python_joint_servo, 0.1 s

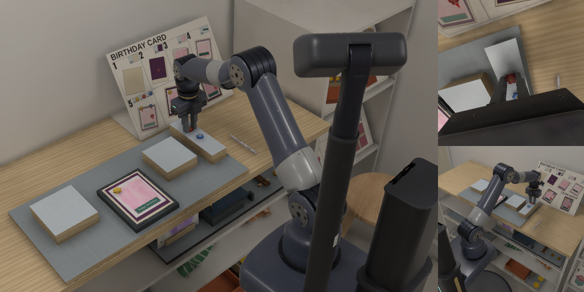R joints 10 52 58 0 69 -6, 627 -99 71, 0 0 -100, -6 -100 0, 21. Torso joints 460. Base. Camera -430 838 1152, 54 -55 -64, -71 -70 0
arm.servo_j([0.173, 0.915, 1.016, -0.003, 1.209, -0.111])
arm.gripper.move(0.021)
torso.move(0.460)
base.move(0.000, 0.000, 0.000)

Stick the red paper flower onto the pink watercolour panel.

arm.servo_j([0.167, 0.899, 1.017, -0.003, 1.224, -0.105])
arm.gripper.move(0.014)
